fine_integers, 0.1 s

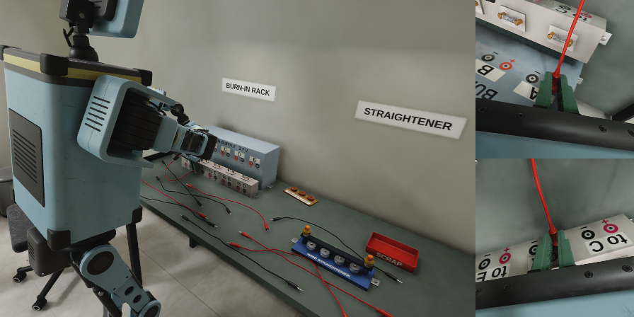R 519 101 36, 32 10 -94, 0 99 10, 10. L 606 195 131, 31 -30 -90, 0 95 -32, 10. Base. Camera -321 -796 641, 74 55 -40, 62 -78 7
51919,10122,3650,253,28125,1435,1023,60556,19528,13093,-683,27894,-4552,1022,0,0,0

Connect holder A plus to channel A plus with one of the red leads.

54060,10158,3539,209,27815,1568,0,62851,19475,13030,-697,27510,-4551,0,0,0,0
